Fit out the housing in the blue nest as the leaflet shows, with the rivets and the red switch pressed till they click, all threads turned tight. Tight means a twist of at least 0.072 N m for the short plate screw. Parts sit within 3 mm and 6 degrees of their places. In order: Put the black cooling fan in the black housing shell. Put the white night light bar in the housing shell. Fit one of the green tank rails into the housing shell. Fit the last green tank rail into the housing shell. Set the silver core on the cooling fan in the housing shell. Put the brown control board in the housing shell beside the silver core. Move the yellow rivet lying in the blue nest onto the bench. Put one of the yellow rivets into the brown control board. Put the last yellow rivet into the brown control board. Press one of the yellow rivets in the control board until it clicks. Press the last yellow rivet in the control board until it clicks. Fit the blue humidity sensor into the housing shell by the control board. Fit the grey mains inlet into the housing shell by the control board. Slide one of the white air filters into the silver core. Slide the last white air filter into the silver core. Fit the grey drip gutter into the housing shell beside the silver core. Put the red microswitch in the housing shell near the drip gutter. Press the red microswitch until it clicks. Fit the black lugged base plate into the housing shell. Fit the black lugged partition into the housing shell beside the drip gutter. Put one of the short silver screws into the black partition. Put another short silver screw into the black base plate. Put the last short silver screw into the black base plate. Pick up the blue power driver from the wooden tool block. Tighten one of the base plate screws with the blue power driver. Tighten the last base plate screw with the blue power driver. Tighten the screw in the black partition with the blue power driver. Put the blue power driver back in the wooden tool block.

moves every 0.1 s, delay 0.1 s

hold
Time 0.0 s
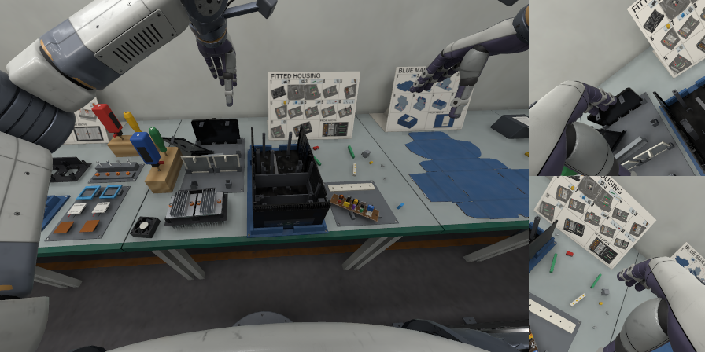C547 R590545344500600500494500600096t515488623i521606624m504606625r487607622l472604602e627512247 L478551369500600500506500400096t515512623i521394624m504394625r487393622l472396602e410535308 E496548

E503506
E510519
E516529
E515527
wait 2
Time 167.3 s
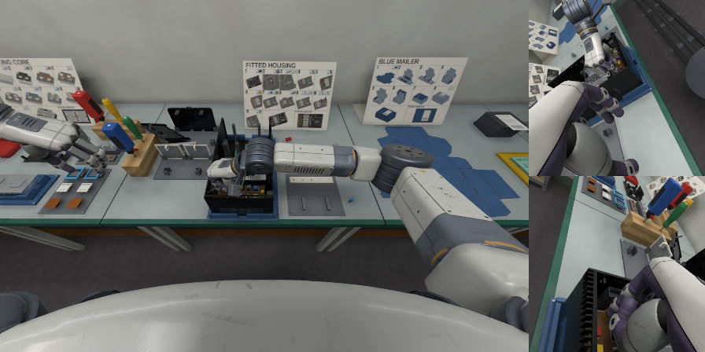C554 R463628327483598496408486536000t521544580i518547624m506544574r490541566l478539560e576584312 L392586317500600500400500492054t515488624i524419626m506418626r490460566l479461559e357550239 E500554

R501508500
R501509500i499502501
R501510500
hold
hold
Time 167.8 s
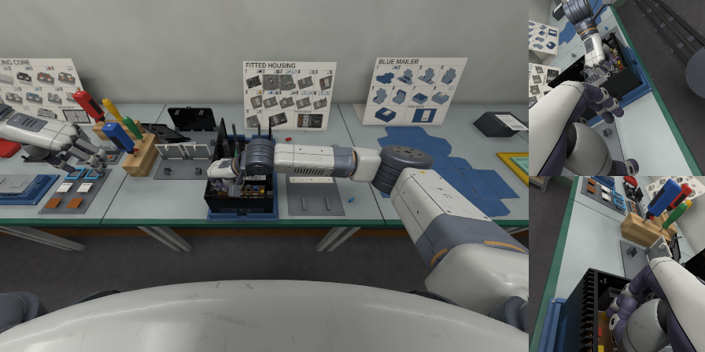C554 R462628327482598496408485536000t521544580i517547624m506544574r490541566l478539560e576584312 L391586317500600500400500492054t515488624i524419626m506418626r490460566l479461559e357550240 E500554

R502507500i499502501
R502503500
R501500500i499503501
R501497501
R501492501
R501488500
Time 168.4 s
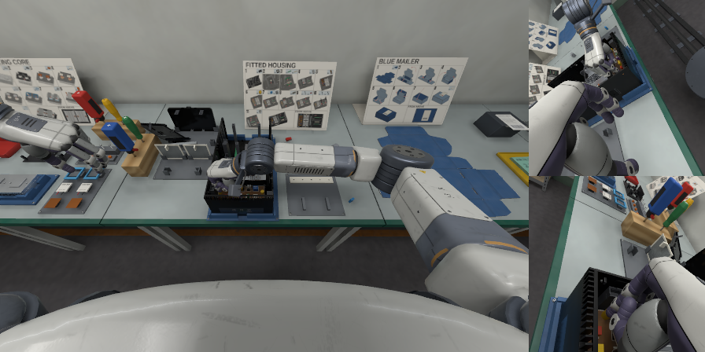C554 R463628326483599496408486536000t521544580i517549625m506544574r490541566l478539560e576584312 L392586316500600500400500492054t515488624i524419626m506418626r490460566l479461559e357550239 E500554

R500487499i500499500
R500489499
R500493499i500499500
R500497500
Ri500499500
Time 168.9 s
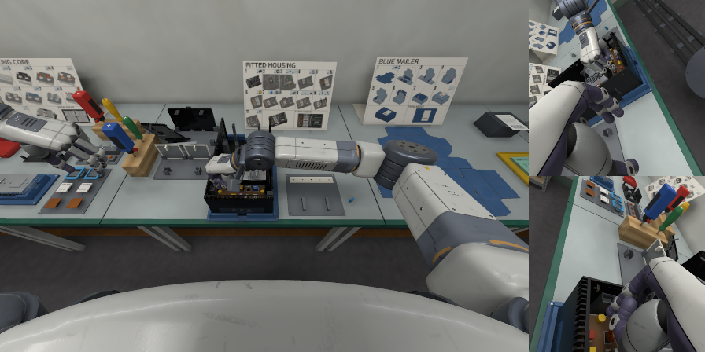C554 R463623326484599496408486536000t521544580i517549625m506544574r490541566l478539560e576581313 L392586317500600500400500492054t515488624i524419626m506418626r490460566l479461559e357550239 E500554

hold
hold
Lt505498501i500496500
Lt529484499i501481498m500489501r500500505l500500501
Lt550460487i502460489m500466500r498491535l500501514
Lt548440469i502454480m499445489r494448553l492480540
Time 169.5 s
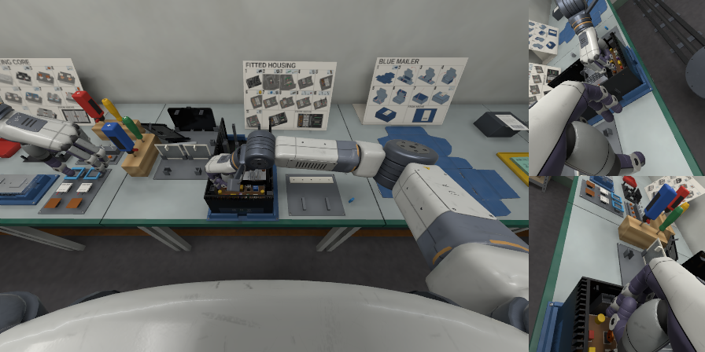C554 R463623326484599496408486536000t521544580i517548624m506544574r490541566l478539560e576581313 L392586317500600500400500492056t534479625i524406625m506411627r490461570l479461560e357550239 E500554

Lt519432456i502461476m498445477r492404529l483438538
Lt490445462i501478483m498465477r495413499l478423512
Lt484469478i501490490r499452482l488444489
Lt494491492i499500500m500497497r500488491l498483491
Lt497507506i493522518m500522516r500506504l501496497
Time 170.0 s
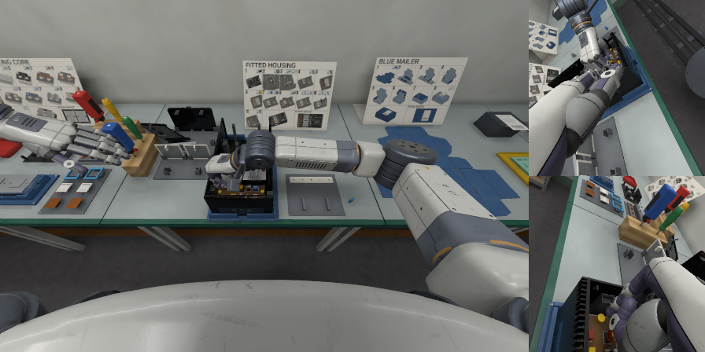C554 R463623326484599496408486536000t521544580i517548624m506544574r490541566l478539560e576581313 L392586316500600500400500492030t560399575i527358599m504348603r483362605l459385593e357550239 E500554

Lt493522513i490555530m499569521r502543516l503519510
Lt482535512i493581522m501598488r505585497l510555506
Lt471543501i498570507m502578458r506583460l516572477
Lt472535495i500540497m503536457r505549451l513552461
Lt482522494m501508479l509518464
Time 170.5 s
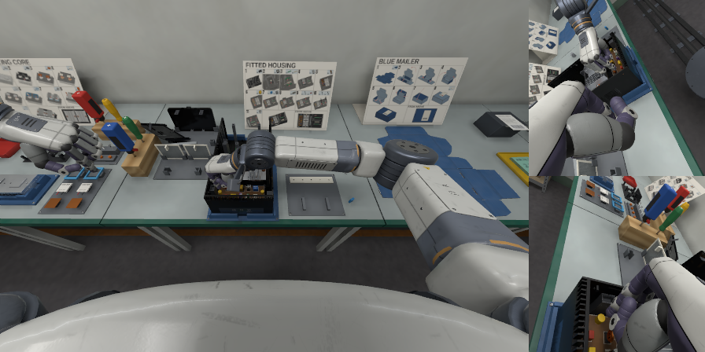C554 R463623326484599496408486536000t521544580i517548624m506544574r490541566l478539560e576581313 L392586317500600500400500492000t536439587i517444627m505453590r489456588l472455586e357550239 E500554

Lt492509497i500504499m500502493
Lt497502497m500500495r500500494l501500494
R506498499 L506502501t499501499m500500496
R517495499 L517506502500499499500t499501498
R532492498501500499500 L531510503499498499500t499501498
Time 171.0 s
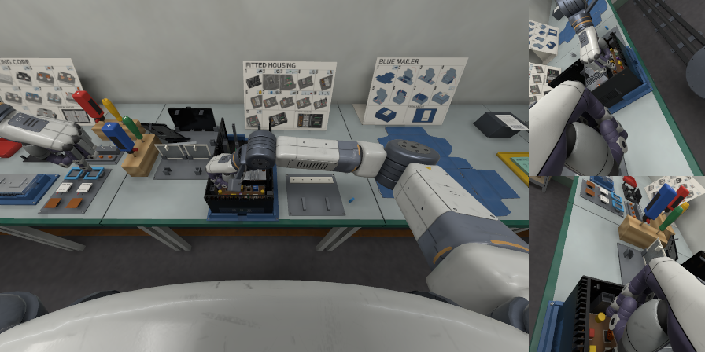C554 R464623326484599496408486536000t521544580i517548624m506544574r490541566l478539560e577581313 L392586317500600500400500492000t523455582i517451625m506456575r490460567l478462560e357550239 E500554

R545489497501500498500e541485490 L543514503499497498500
R552487496 L550516504499496498500t498500499
R555486496500500498500 L553518505499496498500
R555486496500500498500 L553518505499496497500
R556486496500500498500 L553518506499496497500
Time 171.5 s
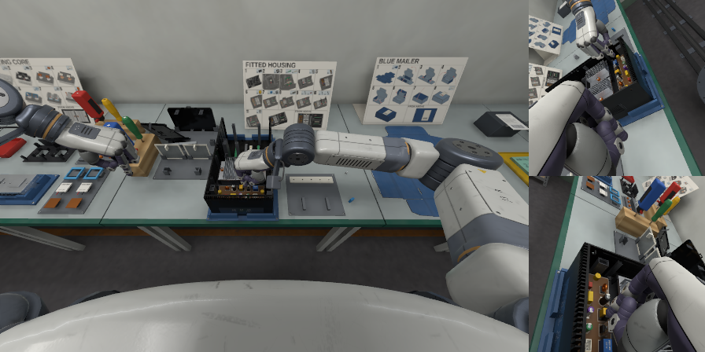C554 R488616325486599497407488536000t521544580i517548624m506544574r490541566l478539560e596575307 L415594319503600498401502486000t521456580i517452625m506457575r490460566l478462560e357553245 E500554

R556487496500500498500 L553518505499496497500
R556486496500500498500 L554518505499496497500
R556486495500499497500e541479462 L554518505499496497500
R556486496 L554518506499496498500
R555486496500500498500 L553517506500496498500e515522534
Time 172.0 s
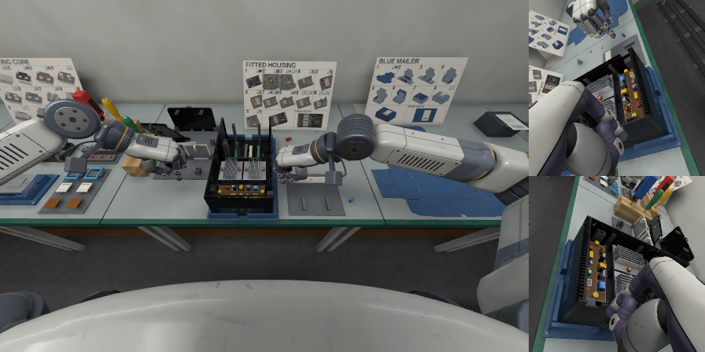C554 R516609322489599498407491536000t521544580i517548624m506544574r490541566l478539560e619566289 L442603321508600496402507479000t521456580i517452625m506457575r490460566l478462560e361564258 E500554

R556486496500500498500 L554518505500496497500e518523534
R556486495500500497500 L553517505500496497500e520521534
R556486496 L554518505499496497500e524525535
R555487496500500498500 L553518505500496498500
R556486497500500498500 L554519505500496498500
